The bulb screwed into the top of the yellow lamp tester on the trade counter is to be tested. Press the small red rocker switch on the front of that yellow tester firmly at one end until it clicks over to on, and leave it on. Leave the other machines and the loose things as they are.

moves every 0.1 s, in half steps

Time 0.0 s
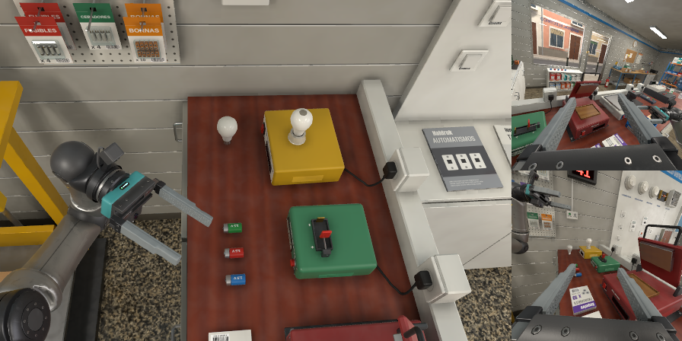C558 R503690241534508594594498466080e445734158 L489652315585510449454469417080e425712355

hold
L500502500
L500506500
R500498500e510506496 L500512500e500510500
Re517510495 L500516500e500516503
Re522512494 L500520500e500520503
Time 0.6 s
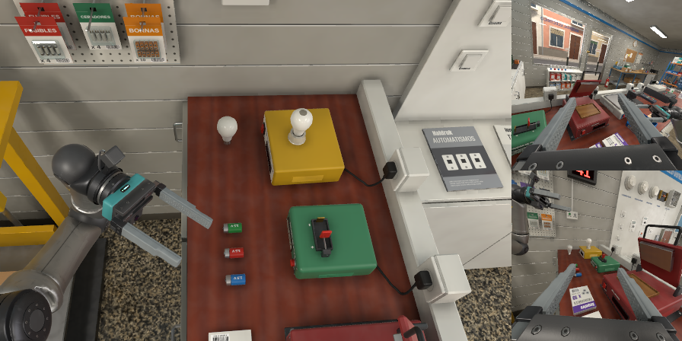C558 R503690241534508594594498466080e447735158 L489655315585511449454469417080e425714354

Re522510494 L500524500e500524500
Re526512493 L500530500e500530500
Re529514493 L500534500e500534500
Re532514493 L500538500e500536500
Re533514495 L500540500e500540500
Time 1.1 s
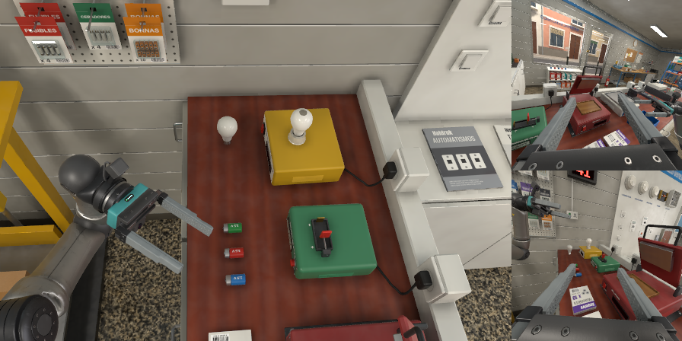C558 R503690241534508594594498466080e454739156 L489663315585510449454469417080e425723354

R500500500e533514495 L500542500e500542500
Re533512495 L500542500e500542500
Re532510493 L500544500e500542500
Re531510496 L500544500e500544500
R500500500e530510498 L500542500e500542500
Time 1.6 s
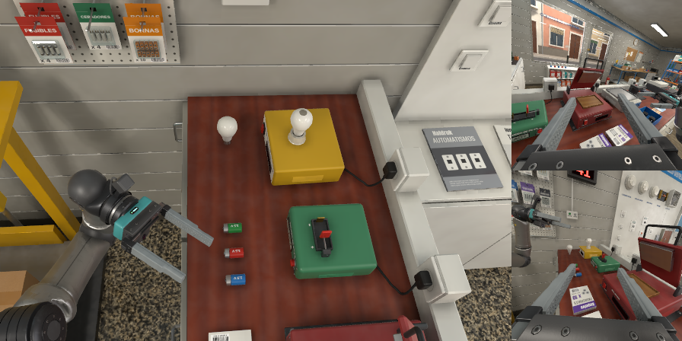C558 R503690241533508594594498467080e463742154 L489674315585510449454469417080e425734354

Re528508499 L500540500e500540500
Re526508499 L500538500e499538501
R500502500e526508499 L500536500e500536503
Re523506501 L500532500e500532503
Re518504503 L500528500e500528500
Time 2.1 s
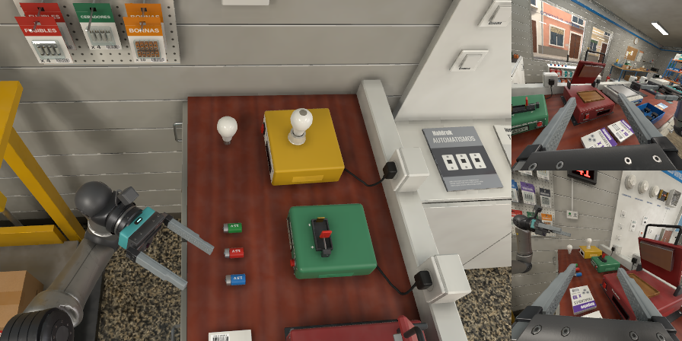C558 R503690241533508594594498467080e469744154 L489685315585510449454469417080e425745355

Re514504501 L500524500e500524500
L500520500e500520500
R500502500 L500514500e500514500
L500508500e500508500
hold
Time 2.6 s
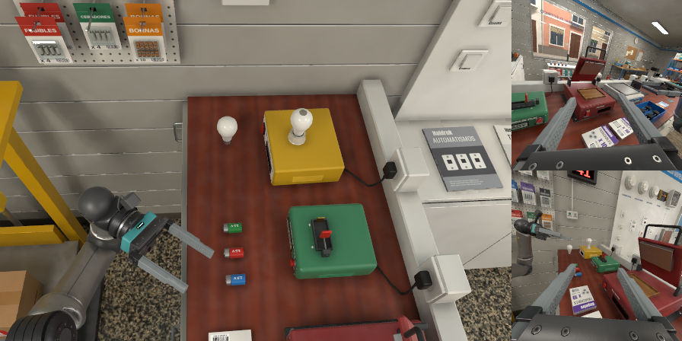C558 R503690241533507594594498467080e472745154 L489690315585510449454469417080e425749355

hold
L506512519501492501460
L512522540501482504460
L516532563502474506460
L519536576505468506460
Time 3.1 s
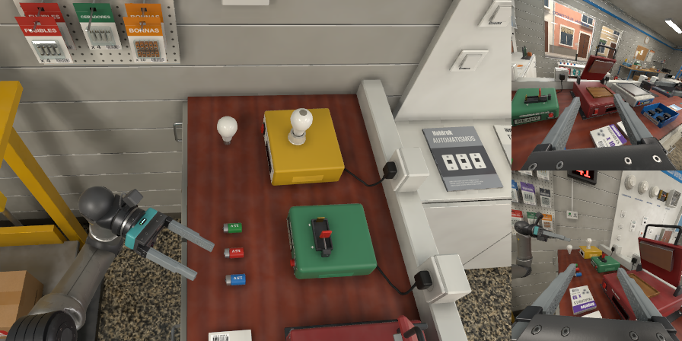C558 R503690241533507594594498467080e472745154 L491694323590513459464469412060e424752353

L522540582505466509460
L522542585505466509460
L522540585505466509460
L520540583505464509500
L520540583507464507500
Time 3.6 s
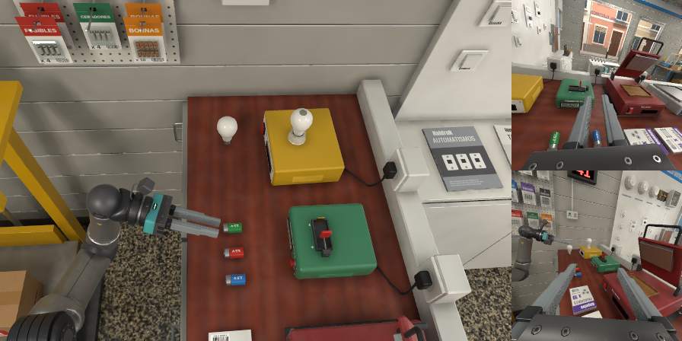C558 R503690241533507594594498467080e472745154 L497703343597521486493472404019e420756351

L519540585507464507500
L519538585505466509500
L518538583505466509500
L518538583505464509500
L518538583504464507500
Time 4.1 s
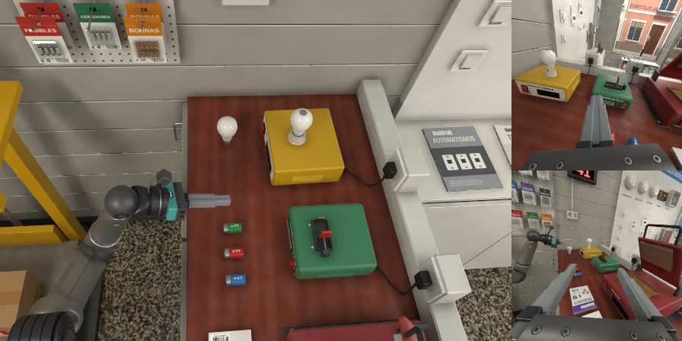C558 R503690241533507594594498467080e472745154 L502715368593529522529478407000e417758350

L518538583505466506500
L518538583507466507500
L516536582505464509500
L516536582505464509500
L516534582507464507500
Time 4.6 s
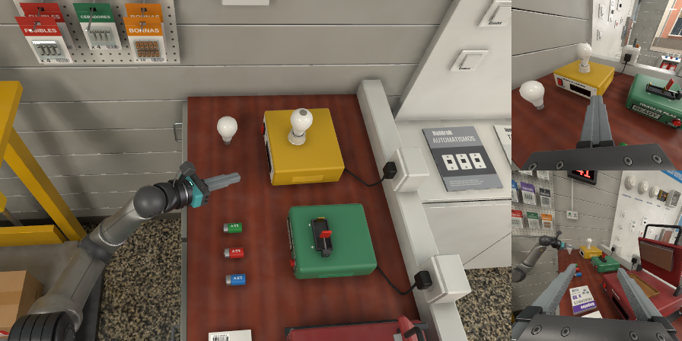C558 R503690241533507594594498467080e472745154 L507724388581533549556485418000e417757351

L516534582507466507500
L516534582505466506500
L516534579505466506500e519470515
L517530570505468506500e498428537
L518524562505472506500e487390549
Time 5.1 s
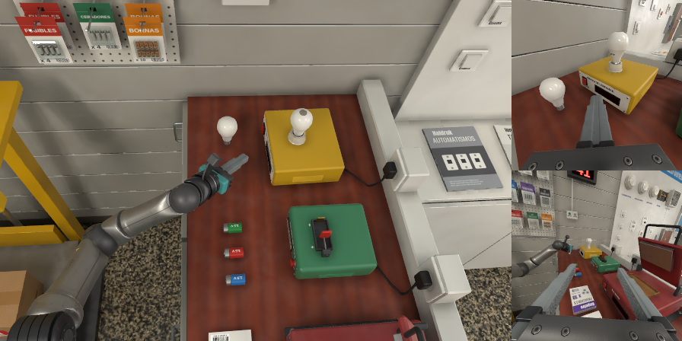C558 R503690241533507594594498467080e472745154 L512733410559535573579493439000e421747356

L514520555502476506500e499392538
R501500499 L507516544501482504500e512430519
L505514536501486501500e516452509
L507514532501486501500e522464504
L505510530503486503500e528468502
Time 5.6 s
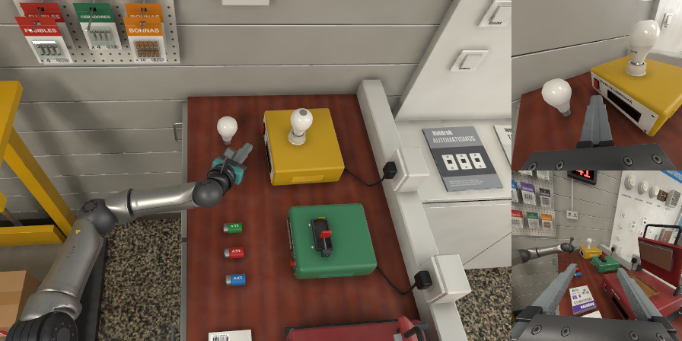C558 R503690241533507594594498467080e472745154 L514738423543534584589498455000e424729361

L507512526501488504500e528476499
L503508519e518484500
Le506494500
L500500500500500500500
L501500499
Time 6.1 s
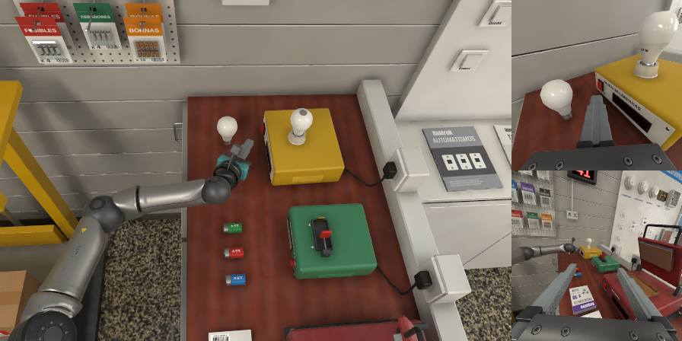C558 R503690241533507594594498467080e472745154 L515740428536534587592500462000e428725361

hold
L502508511
L505516527e511500498
L507522542e521500497
L510524550e526504493
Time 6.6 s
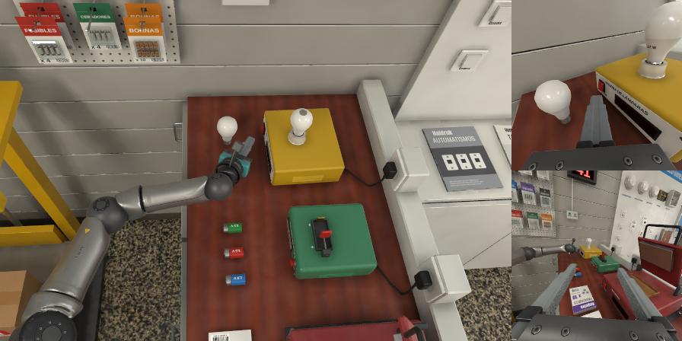C558 R503690241533507594594498467080e472745154 L517743433536534587593500462000e431726361

L513528550e535506491
L516526548e539506487
L516520539e543508486
L512516529e536506487
L512512516e528500489
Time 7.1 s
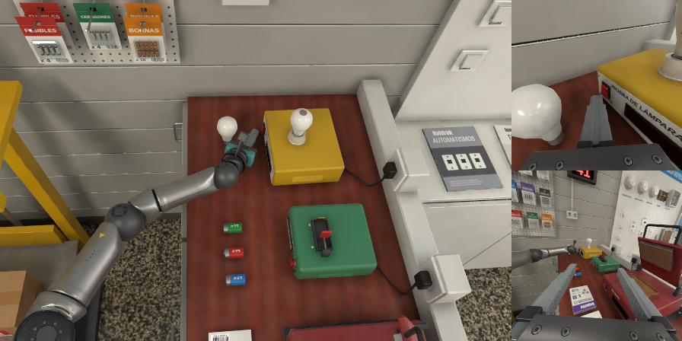C558 R503690241533507594594498467080e472745154 L520749445536534587592500462000e441727357

L512508508
L513506502
L511506501
L511506501
hold
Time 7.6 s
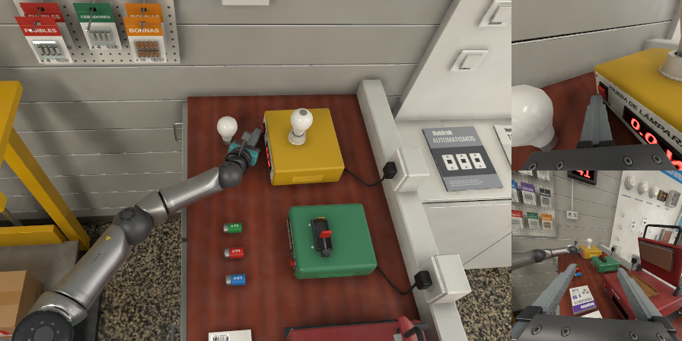C558 R503690241533507594594498467080e472745154 L522750446535534587593500462000e445728356

hold
L496496490
L487488477
L476476457496500501500
L465470445491500505540
